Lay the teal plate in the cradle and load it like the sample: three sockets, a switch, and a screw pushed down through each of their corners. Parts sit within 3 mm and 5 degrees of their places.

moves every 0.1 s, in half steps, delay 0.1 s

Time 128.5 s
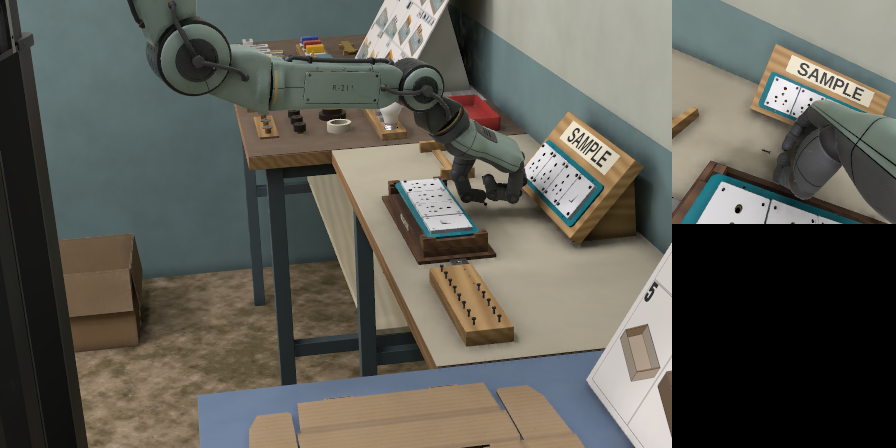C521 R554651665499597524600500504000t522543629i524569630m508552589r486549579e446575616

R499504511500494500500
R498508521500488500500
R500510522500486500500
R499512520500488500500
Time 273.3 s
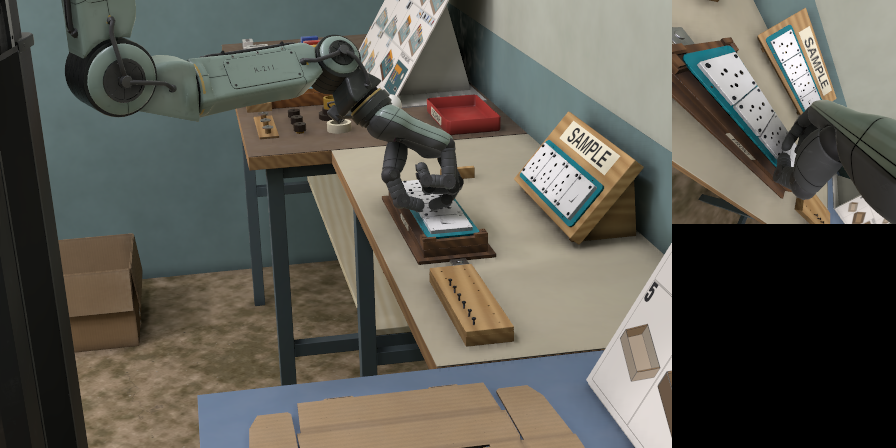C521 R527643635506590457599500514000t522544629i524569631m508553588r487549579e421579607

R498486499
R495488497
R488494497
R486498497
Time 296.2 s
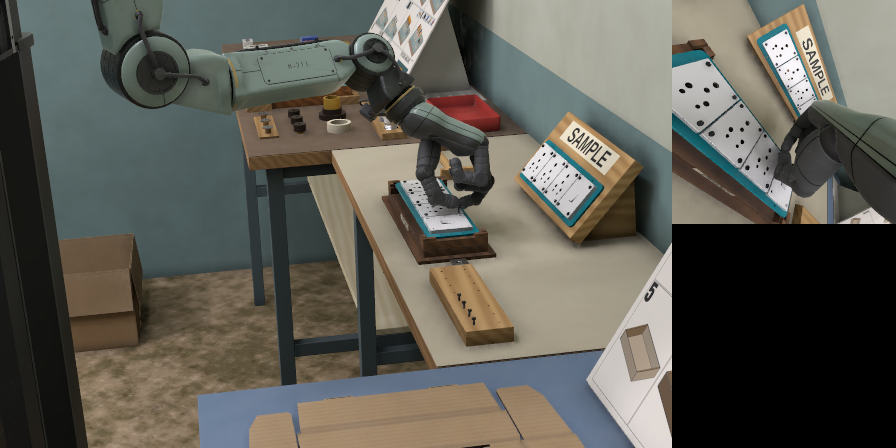C521 R539643637506590456599501514000t522547628i525565630m508553585r487549575e432578613

hold
Rt500498500i500502500
Rt500498500i499503500m500500502r500500502
Rt500498500m500500503r500500503
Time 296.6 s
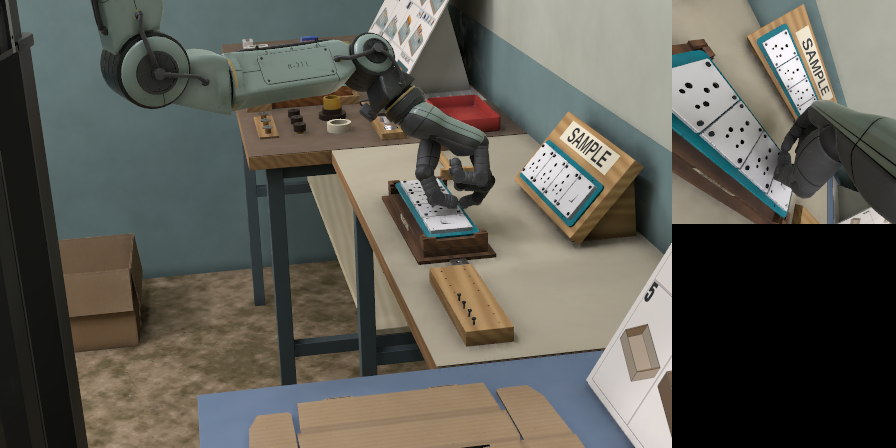C521 R539643637506590456599501514000t522545629i525567630m508553585r487549576e432578613

Ri500502501r500500503
R500498500m500500502
R500492500m500500502r500500501
R498486499
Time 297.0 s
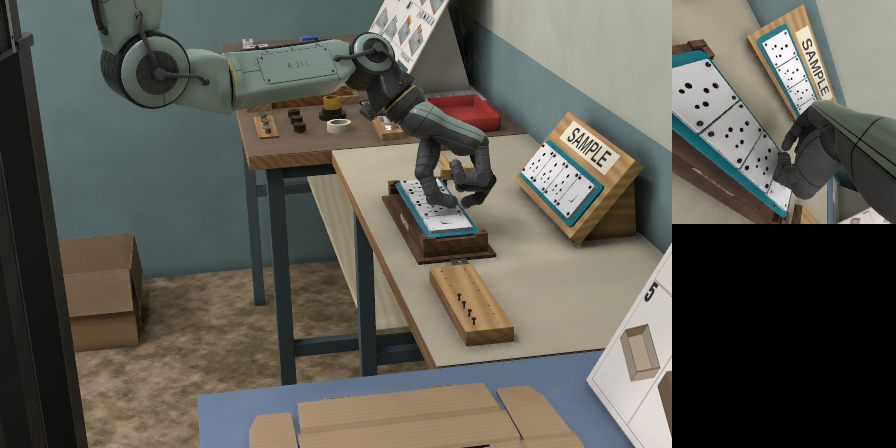C521 R539643637506590457599501514000t522544628i525569631m508553589r487549579e432578613

R486488497
R476496495
R482508496
R496516500
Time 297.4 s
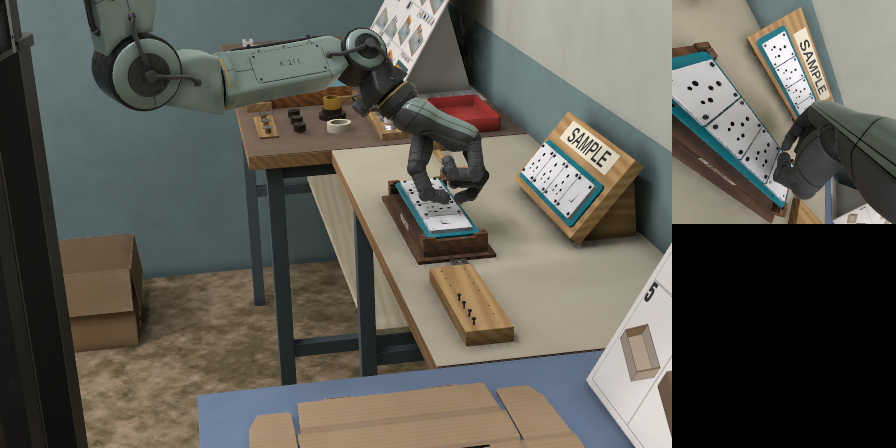C521 R536642636506590457599500514000t522544628i525569631m508553589r487549579e428579611

R500518500500500500500
R502512501
R500506500
hold
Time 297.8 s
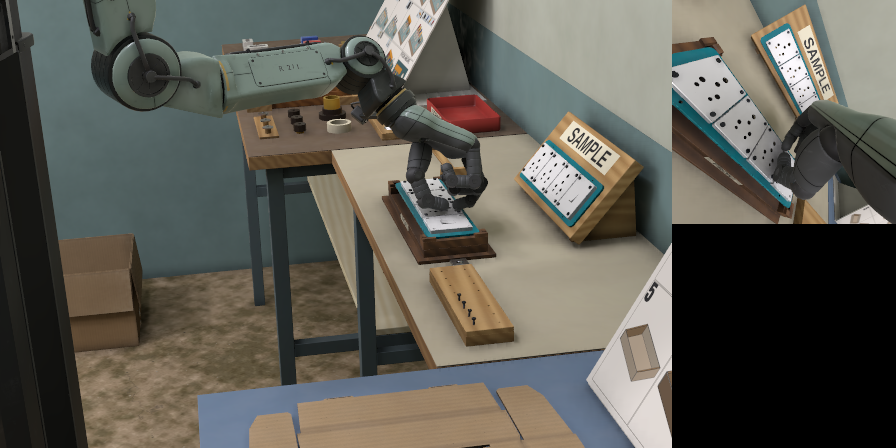C521 R536644636506590457599500514000t522544628i525568630m508553589r487549579e429579611

R499496497
R499488493i499501500
R499484470i499501500
R496486445
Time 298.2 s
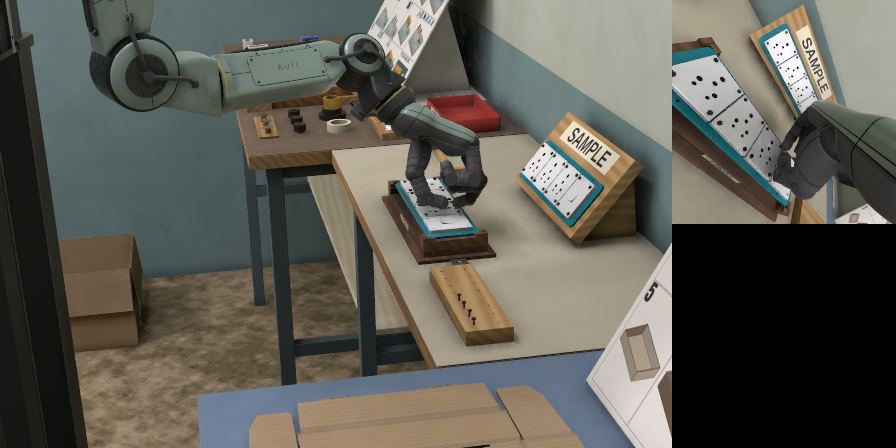C521 R536642633506590457599500514000t522544628i524569631m508553590r487549579e427579610

R494492421
R495498406
R496500400
R496502400
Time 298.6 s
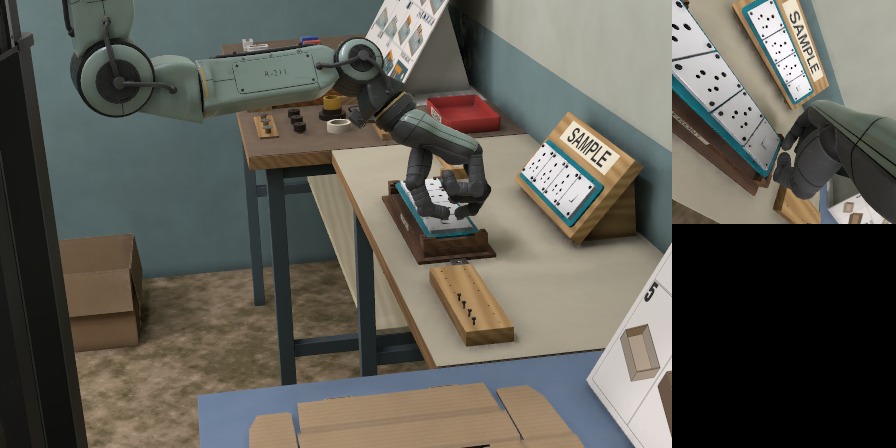C521 R535641614506590457599501514000t522544628i524570631m508553590r487549579e420579606

R493502401
R493500401
R493502401
R496502400
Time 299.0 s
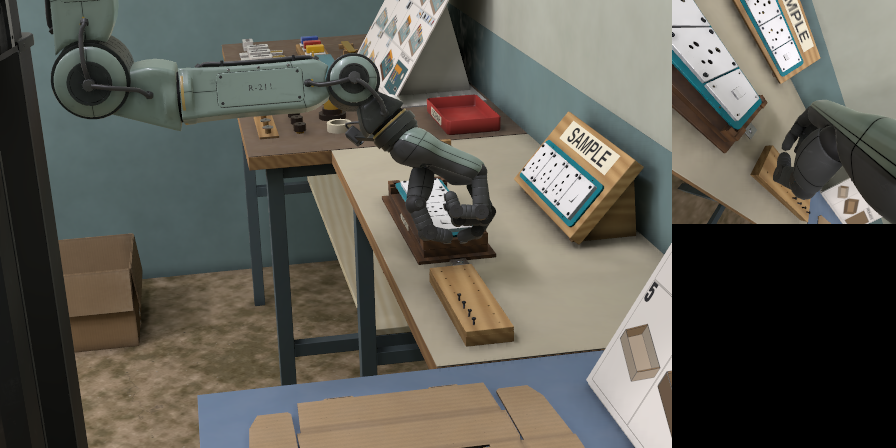C521 R533642592506590457599501514000t522544628i524570631m508553590r487549579e415579606

R496502400
R496502404
R496508422
R498514445
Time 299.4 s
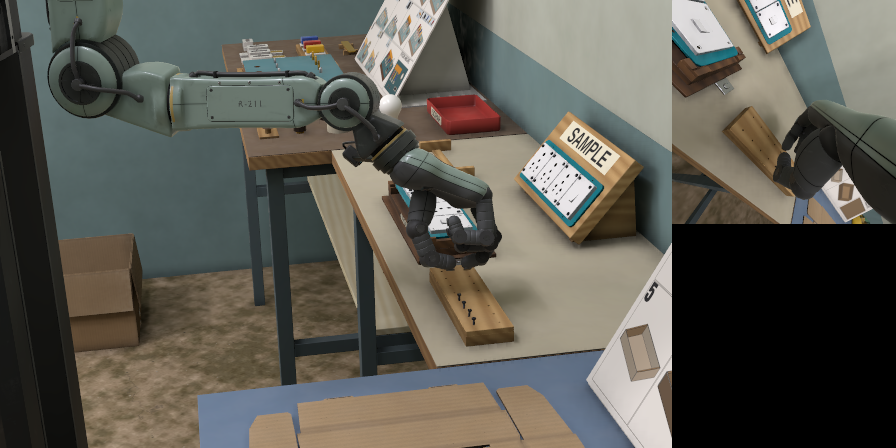C521 R532642574506590457599500514000t522544628i524570631m508553590r487549579e416579607

R498510472
R499504493
R499502502498500499500
R499500502
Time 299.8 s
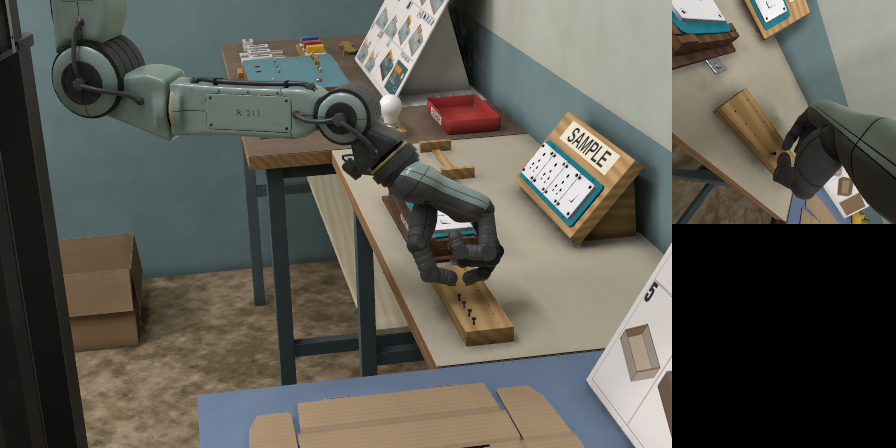C521 R532644568506590457599500514000t522544628i524570631m508553590r487549579e417579607

hold
R500502500
R499510502
R501516503
